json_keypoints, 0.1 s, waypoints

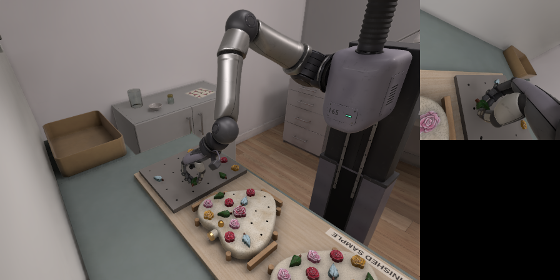R 521 -201 92, 0 0 -100, 56 -83 0, 13, tips 12 26 104, 20 52 105, 5 51 104, -8 34 49. Base. Camera 808 309 569, -49 -71 -51, -81 59 -5
{"arm": {"points": [521.2, -200.6, 211.7, 512.1, -187.1, 91.6, 530.5, -214.4, 91.7], "thumb": [12.3, 26.4, 103.9], "index": [19.7, 52.4, 105.5], "middle": [5.4, 51.4, 104.2], "ring": [-8.1, 34.2, 49.1]}, "base": [0.0, 0.0, 0.000]}

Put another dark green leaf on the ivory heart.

{"arm": {"points": [516.7, -181.5, 217.0, 512.9, -172.1, 97.0, 520.4, -190.7, 97.0], "thumb": [13.5, 32.9, 102.2], "index": [18.8, 45.6, 103.4], "middle": [5.4, 48.5, 103.3], "ring": [-8.1, 35.2, 47.4]}, "base": [-0.2, 0.0, 0.000]}
